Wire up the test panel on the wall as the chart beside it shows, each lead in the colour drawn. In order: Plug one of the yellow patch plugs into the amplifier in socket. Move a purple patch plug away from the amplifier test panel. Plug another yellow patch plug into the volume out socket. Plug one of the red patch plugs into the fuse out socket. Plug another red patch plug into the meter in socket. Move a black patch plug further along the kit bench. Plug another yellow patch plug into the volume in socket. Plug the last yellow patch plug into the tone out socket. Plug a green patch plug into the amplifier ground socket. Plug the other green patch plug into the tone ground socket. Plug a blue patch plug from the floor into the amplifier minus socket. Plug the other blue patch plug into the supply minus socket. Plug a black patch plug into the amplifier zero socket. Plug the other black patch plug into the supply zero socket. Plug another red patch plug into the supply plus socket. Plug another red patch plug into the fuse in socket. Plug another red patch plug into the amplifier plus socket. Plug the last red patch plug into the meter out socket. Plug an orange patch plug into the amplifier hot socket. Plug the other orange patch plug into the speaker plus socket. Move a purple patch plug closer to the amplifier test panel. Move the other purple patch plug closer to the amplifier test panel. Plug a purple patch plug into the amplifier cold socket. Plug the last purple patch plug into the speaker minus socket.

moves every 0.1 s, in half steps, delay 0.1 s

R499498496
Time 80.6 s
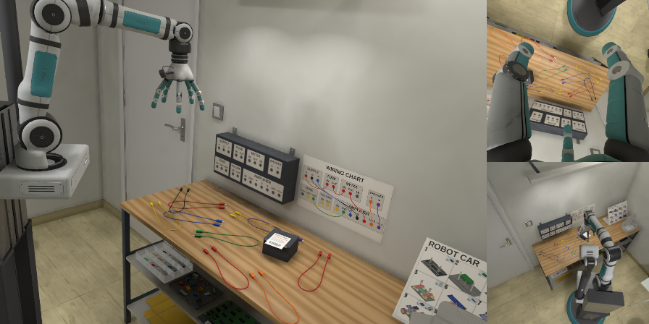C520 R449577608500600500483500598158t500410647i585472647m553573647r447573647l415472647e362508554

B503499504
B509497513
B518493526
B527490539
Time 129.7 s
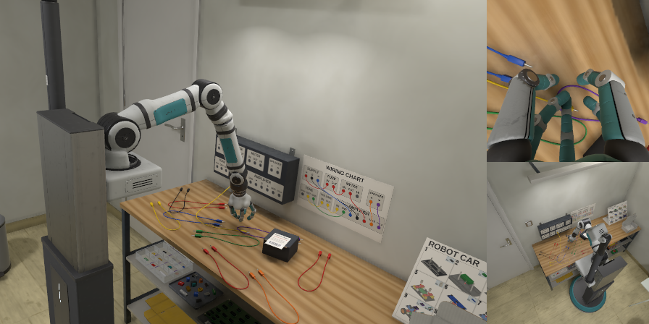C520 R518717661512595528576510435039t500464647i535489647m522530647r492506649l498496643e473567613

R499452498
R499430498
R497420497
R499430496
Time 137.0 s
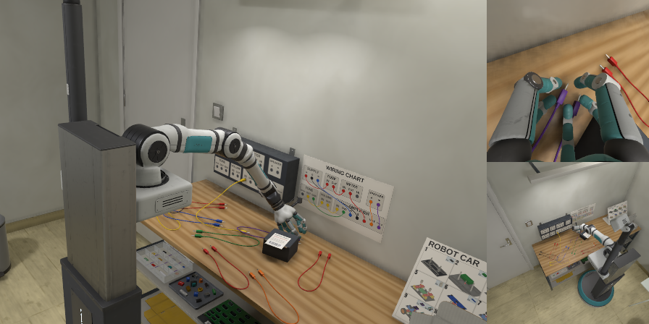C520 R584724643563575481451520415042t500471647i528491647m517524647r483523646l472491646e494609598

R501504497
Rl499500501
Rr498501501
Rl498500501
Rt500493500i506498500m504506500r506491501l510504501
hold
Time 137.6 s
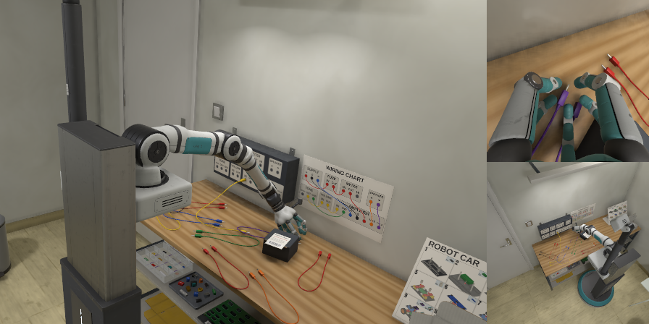C520 R584724643563575481451520415042t500469647i529491646m518524647r485522647l475491646e494610597

Rr505492500
Ri503499500r503495499l506503499
Rr501495500l504503500
Rr501494500l504504500
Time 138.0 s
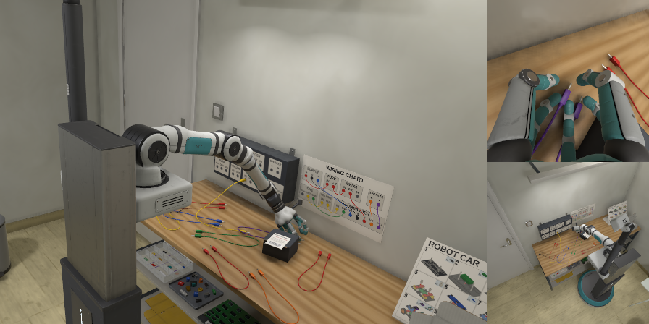C520 R584725643563575481451520415045t500464647i535489647m521529647r490517648l483493648e494610597

hold
hold
hold
hold
Rr510483491l518508492
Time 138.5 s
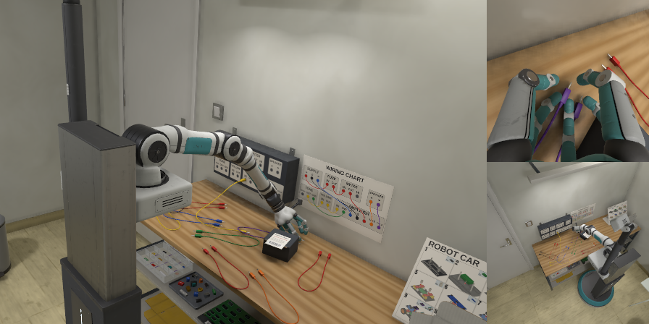C520 R584725643563575481451520415045t500464647i535489647m521529647r491516649l483493649e494610597

Rr511481488l520508489
Rr508483490l516509490
Rr499487494l507512494
hold
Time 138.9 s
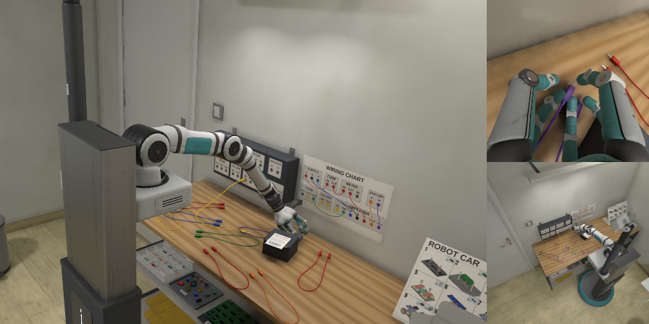C520 R584725643563575481451520415040t500464647i535489647m521529647r502511645l495490645e494610597

hold
Rl504512496
hold
hold
R499480498500498500500
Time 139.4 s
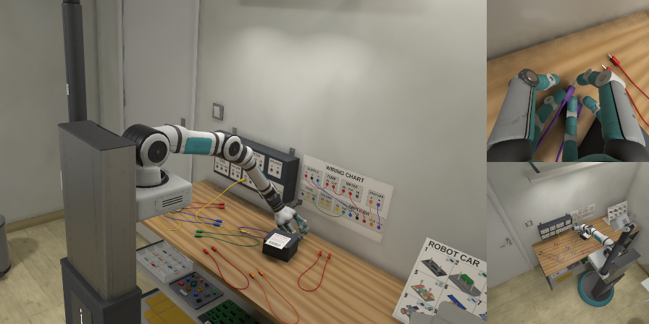C520 R584725643563575481451520415040t500464647i535489647m521529647r501512645l494490645e494610597

R499458498498496501500
R499436498498492501500
R494422496499490503500
R492416495499492503500
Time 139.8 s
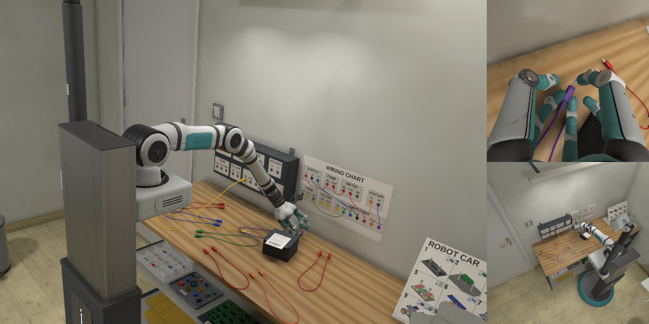C520 R584715644564575484455519413040t500464647i535489647m521529647r501512645l493490645e495594598

R489424493496492501500
R488444492498492501500
R491462493
R496480495498498501500
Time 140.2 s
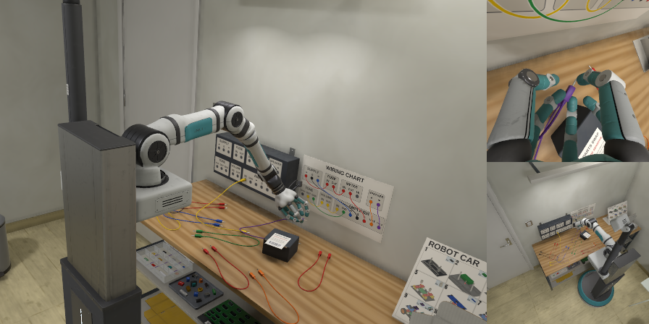C520 R582700643564576487461518410040t500464647i535489647m521529647r501512645l493490645e494579597

R499492498498500501500
hold
hold
R494480496500498500500
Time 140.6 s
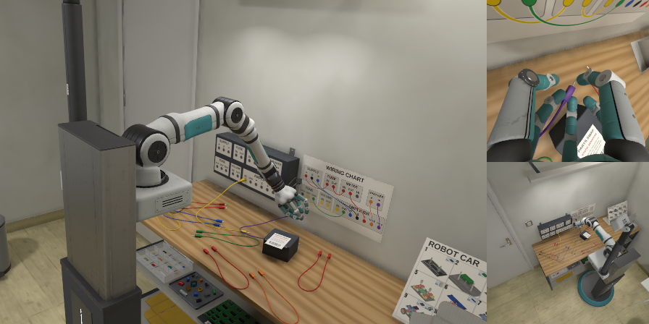C520 R581699643564576486461517410040t500464647i535489647m521529647r501512645l493490645e494579597

R489458493500494500500
R482434492500490500500
R475416490500488500500
R470404490502488499500
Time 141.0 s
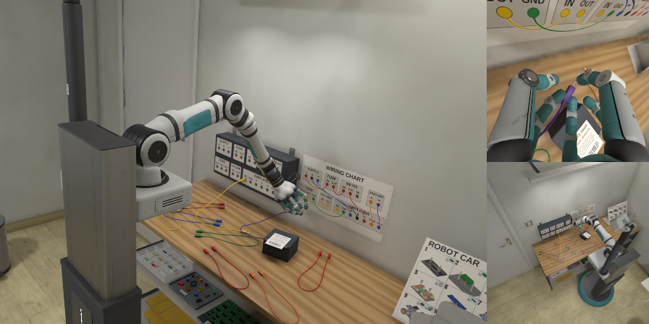C520 R578688642565576490466517407040t500464647i535489647m521529647r501512645l493490645e491564594

R470400488502488499500
R474398486504486499500
R475398486505486496500
R481396488505488496500
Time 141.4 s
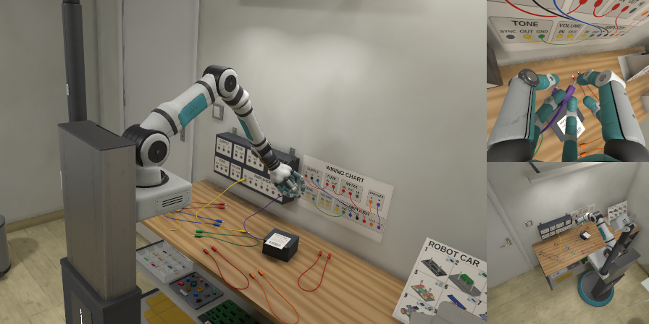C520 R572666640567575499476520405040t500464647i535489647m521529647r501512645l493490645e483543586

R484396491506488493500
R488396492508490493500
R494396489510490492500
R499394492509490490500
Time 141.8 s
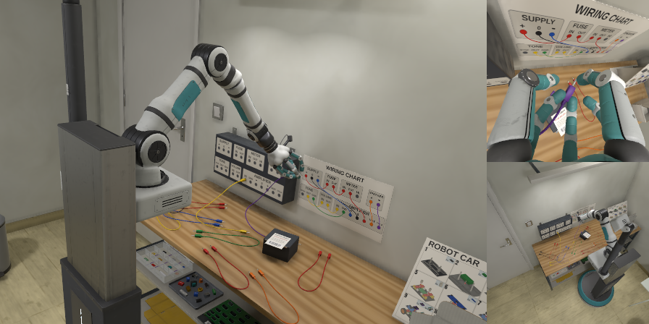C520 R569643639570571509486526404040t500464647i535489647m521529647r501512645l493490645e474528575

R502396493511490489500
R502396495511490489500
R504394494510490488500
R505394496510490488500
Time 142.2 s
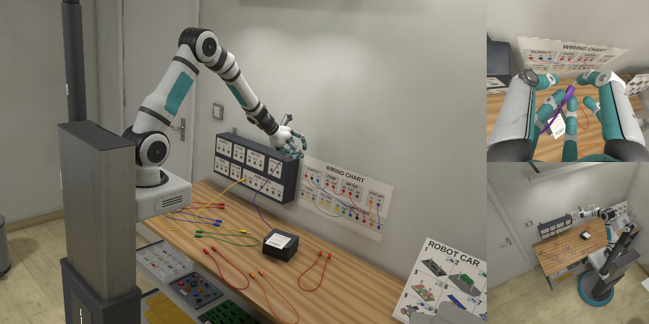C520 R569619638575563520496534406040t500464647i535489647m521529647r501512645l493490645e466518564

R505396496510490488500
R507396495510492486500
R507394495510492486500
R504394494510492486500
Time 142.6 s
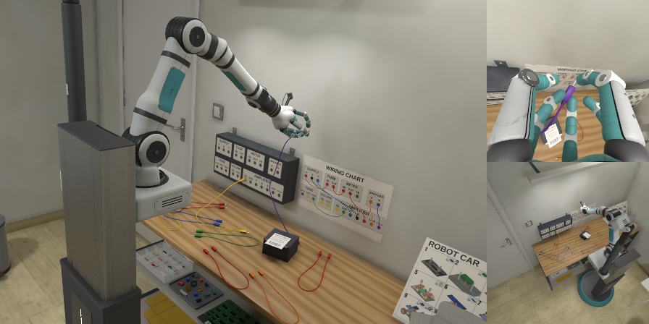C520 R570596638579554530507541409040t500464647i535489647m521529647r501512645l493490645e458512554

R504394494510490486500
R508394493510492486500
R510396492509492484500
R516400485507494485500
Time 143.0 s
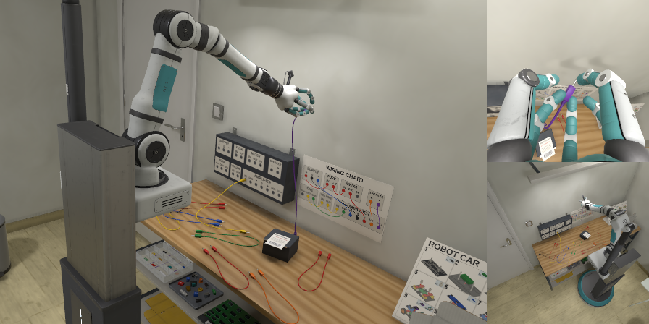C520 R572572638582542539518546413040t500464647i535489647m521529647r501512645l493491645e451509546

R524404478507496485500
R535410468505498485500
R545424455502502489500
R556440445500504489500
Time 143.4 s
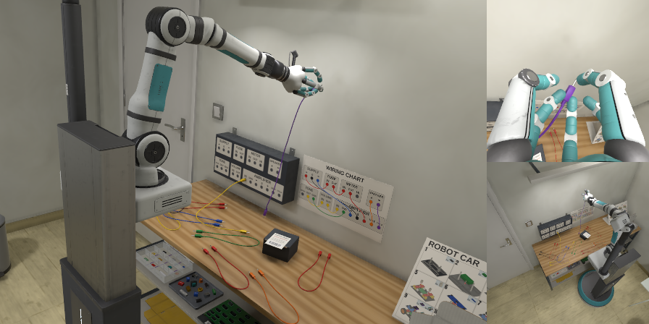C520 R578552633585531543525547415040t500464647i535489647m521529647r501512645l493491645e449508542

R566458437498506490500
R572476430497508493500
R573484427496508495500
R574492425494508496500
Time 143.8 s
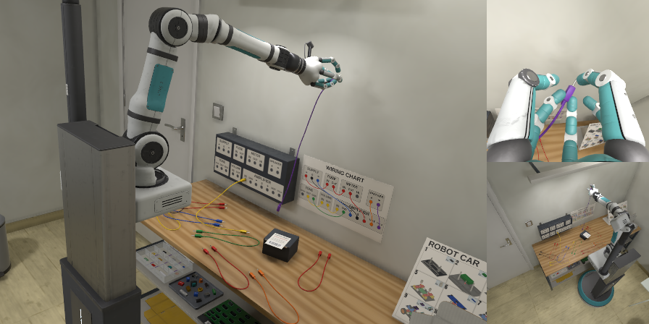C520 R594544619589527538524544413040t500464647i535489647m521529647r501512645l493491645e454509542

R574494425494508496500
R574496425494508496500
R574496425494508496500
R574498425493508494500
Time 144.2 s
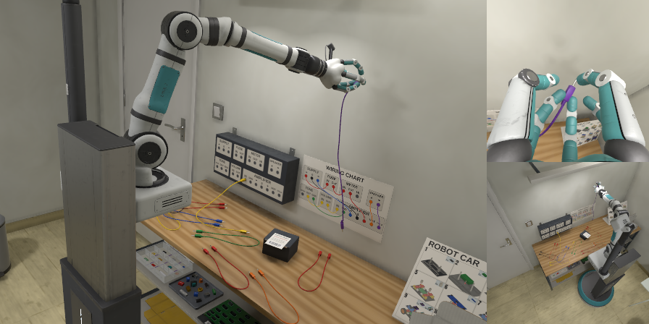C520 R611544603591526532520539410040t500464647i535489647m521529647r501512645l493491645e463511543

R572502426492506497500
R569512427492506497500
R564520427493506498500
R554538433492504501500
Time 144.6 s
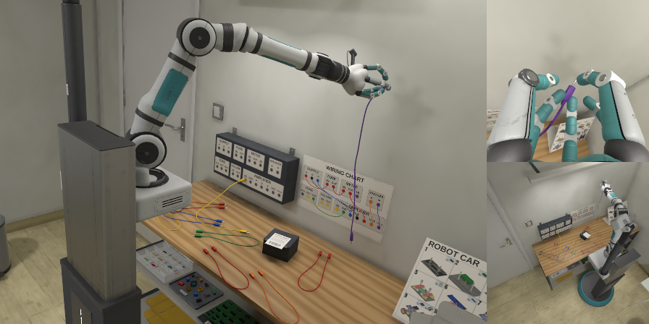C520 R627546587593525526517533407040t500464647i535489647m521529647r501512645l493491645e473515542

R541554440491502505500
R526570450491500510500
R510584460490498512500
R496594472490496514500
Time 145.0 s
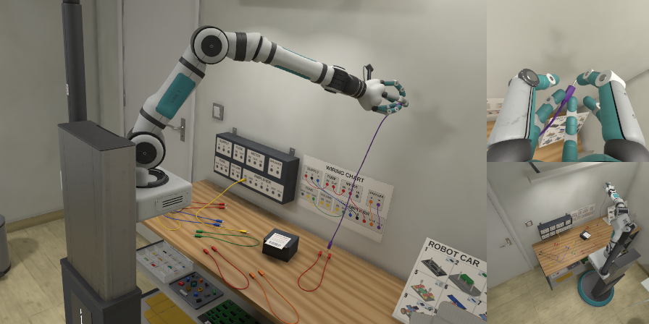C520 R636560574592531523515528405041t500464647i535489647m521529647r501512645l493491645e481519540

R486598480491492516500
R481598484491492516500
R479602484493492515500
R478602487493492515500
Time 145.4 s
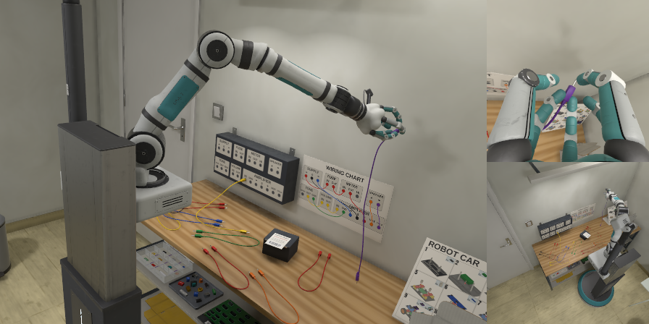C520 R634583570586544526517523404041t500464647i535489647m521529647r501512645l493491645e485522539

R478600487493492515500
R478600487493492515500
R478600487495492515500
R480600486495490515500
